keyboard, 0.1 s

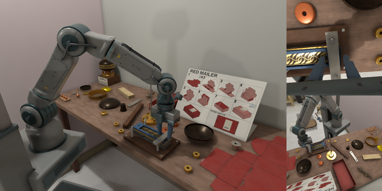R 76 452 624, -1 100 0, 74 1 -67, 40. Base. Camera 528, -1 40 92, 100 3 0

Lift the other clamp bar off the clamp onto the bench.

> f2
